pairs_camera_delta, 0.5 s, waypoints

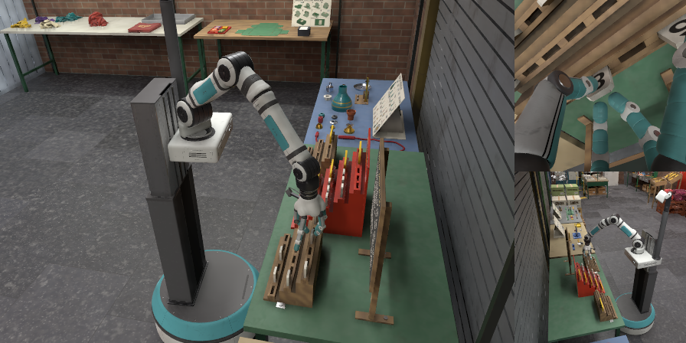R 192 204 1467, 14 85 51, 96 0 -27, 20, tips 0 -18 147, 113 -37 129, 11 14 147, -10 15 147, -113 -37 129. Base. Camera 1144, -5 -84 -54

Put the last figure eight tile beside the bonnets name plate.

position x=+1 y=+9 z=+6 rotation rx=-0.1 ry=+0.1 rz=+0.0 grip=-1 thumb thumb_x=+0 thumb_y=+0 thumb_z=+0 index index_x=+0 index_y=+0 index_z=+0 middle middle_x=+0 middle_y=+0 middle_z=+0 ring ring_x=+0 ring_y=+0 ring_z=+0 little little_x=+0 little_y=+1 little_z=+0 | base forward=+0 left=+0 turn_left=+0.0
